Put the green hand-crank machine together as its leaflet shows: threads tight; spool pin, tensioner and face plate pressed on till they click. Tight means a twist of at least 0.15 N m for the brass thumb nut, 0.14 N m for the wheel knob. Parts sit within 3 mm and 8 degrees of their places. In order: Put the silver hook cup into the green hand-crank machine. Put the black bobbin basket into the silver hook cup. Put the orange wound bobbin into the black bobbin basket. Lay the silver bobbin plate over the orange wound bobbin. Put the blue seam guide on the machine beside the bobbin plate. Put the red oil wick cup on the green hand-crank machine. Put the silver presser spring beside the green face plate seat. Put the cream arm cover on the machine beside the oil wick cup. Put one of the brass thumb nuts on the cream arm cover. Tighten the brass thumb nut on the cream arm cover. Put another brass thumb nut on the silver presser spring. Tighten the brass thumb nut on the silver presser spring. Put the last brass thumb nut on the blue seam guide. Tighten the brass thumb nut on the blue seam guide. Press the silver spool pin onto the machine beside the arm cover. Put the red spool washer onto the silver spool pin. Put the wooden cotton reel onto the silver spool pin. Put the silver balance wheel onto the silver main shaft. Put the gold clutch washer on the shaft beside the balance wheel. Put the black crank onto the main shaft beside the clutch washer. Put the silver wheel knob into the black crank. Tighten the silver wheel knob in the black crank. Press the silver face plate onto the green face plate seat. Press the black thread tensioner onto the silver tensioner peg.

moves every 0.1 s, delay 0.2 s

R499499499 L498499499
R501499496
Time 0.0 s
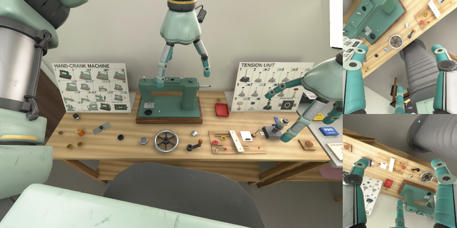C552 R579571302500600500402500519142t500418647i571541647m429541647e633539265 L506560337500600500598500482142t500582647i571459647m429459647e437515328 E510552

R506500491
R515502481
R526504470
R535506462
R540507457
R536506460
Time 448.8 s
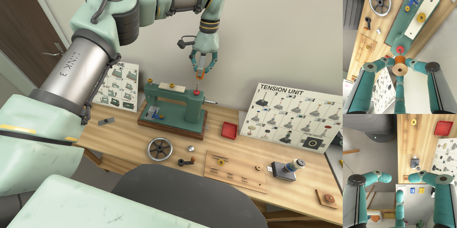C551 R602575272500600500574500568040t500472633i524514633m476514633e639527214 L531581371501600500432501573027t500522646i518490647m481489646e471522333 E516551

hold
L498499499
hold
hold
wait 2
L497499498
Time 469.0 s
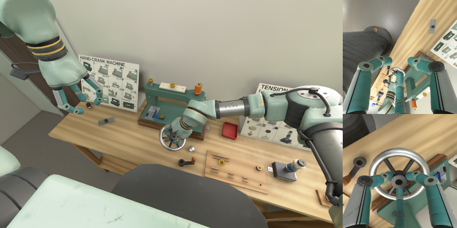C551 R504643332465592518481474595032t500474646i519511646m479512646e584563303 L436575322500600499432500573040t500528646i524486647m476486646e373529295 E516551

R556492500510500522500
R549498499509500519500
R538501499507500515500
R525501499505500509500i485489491m519488490
R513500499503500505500
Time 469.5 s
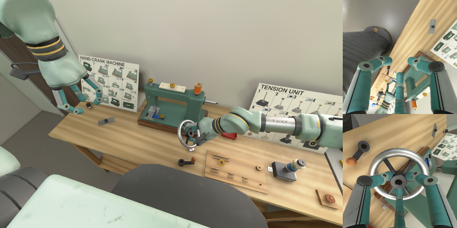C551 R524638333441575529491458590032t500474646i519511646m478511646e614569283 L435575322500600499432500573040t500528646i524486647m476486646e372530296 E516551

hold
hold
hold
hold
hold
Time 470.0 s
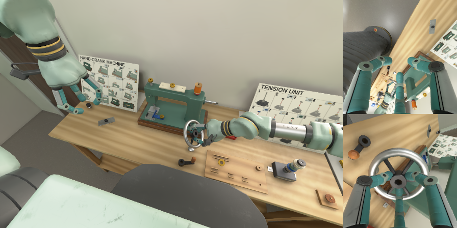C551 R528639333437571532493454589032t500473646i519510646m478510646e620572276 L435575322500600499432500573040t500528646i524486647m476486646e372530295 E516551

B500493503
B499482507
B498468513
B497456517
B497446520
B496440523
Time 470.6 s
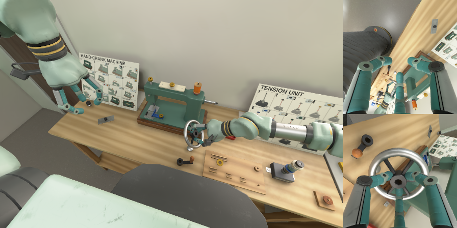C551 R530639332437571531493455589032t500473646i519510646m478510646e623572275 L437576322500600499432501573040t500528646i524486647m476486646e375529295 E516551

B496436525
L497500500500500499500 B496436525
B497439524
B497445522
B498453518
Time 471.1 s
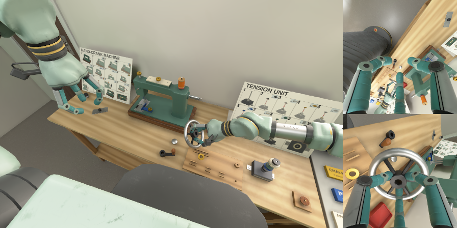C551 R528639333437571532493454589032t500473646i519510646m478510646e619572277 L435575322500600500432500573040t500528646i524486647m476486646e371530296 E516551

Ri486489492 B498464514
B498477509
B499490504
hold
hold
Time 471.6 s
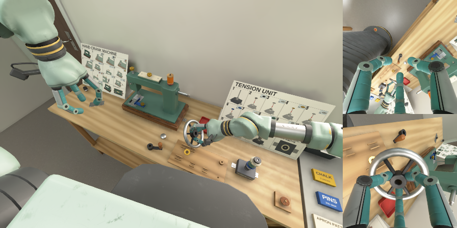C551 R527639334436570532493454589032t500473646i519510646m478510646e617572277 L435575323499600500432500573040t500528646i524486647m476486646e369530296 E516551

hold
hold
hold
hold
hold
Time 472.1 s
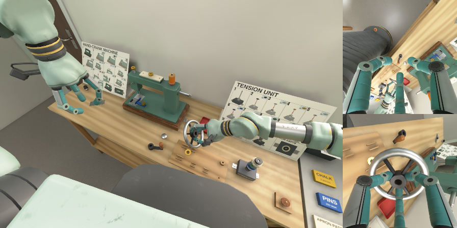C551 R529639333437571532493454589032t500473646i519510646m478510646e620572276 L436575322500600499432501573040t500528646i524486647m476486646e373530295 E516551

L499499499
hold
hold
hold
hold
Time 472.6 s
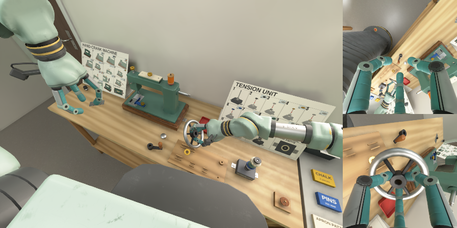C551 R528639333437571532493454589032t500473646i519510646m478510646e619572276 L435575322500600499432501573040t500528646i524486647m476486646e372530295 E516551

R502496499499502502500
R503496500497504503500
R504495503494508507500
R506494505491512510500
R507493507489515512500
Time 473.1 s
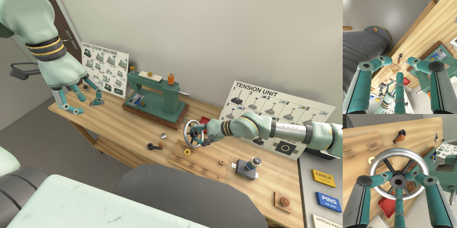C551 R529639333436570532495455589032t500473646i519510646m478510646e619572276 L435575322500600499432500573040t500528646i524486647m476486646e372530295 E516551

R508493508487516514500
R508492508487516515500
R508492508486516515500
R508492508486516515500t499518492i487489493
R508492509485516515500
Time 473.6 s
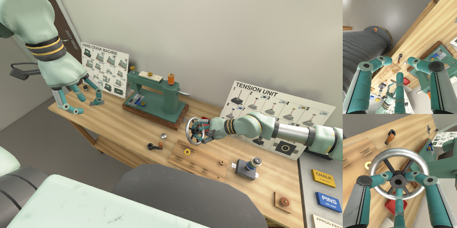C551 R531638337432565534518470594032t500473646i519510646m478510646e621575273 L435575322500600499432501573040t500528646i524486647m476486646e372530295 E516551

R508493508485515516500
R508492508485515516500
R507492508485514516500
R507492508484514516500
R507492508484514516500
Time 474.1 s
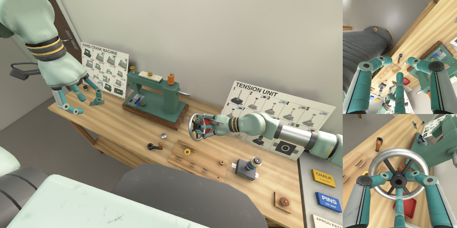C551 R534636341427557537541495591032t500474646i519510646m478511646e622580269 L435575322500600499432501573040t500528646i524486647m476486646e372530295 E516551

R508492508484513516500
R507492509484513516500
R507492509483512516500
R507492509483512517500
R507491509483512517500
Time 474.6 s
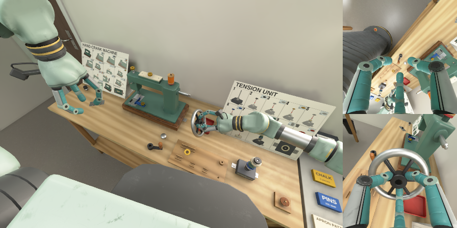C551 R536634345422549539555524580032t500474646i519510646m478511646e622586266 L435575322500600499432501573040t500528646i524486647m476486646e372530295 E516551

R507492508483511517500
R506491508483510517500
R506492508482510517500
R506491509482510517500
R506491509482509517500
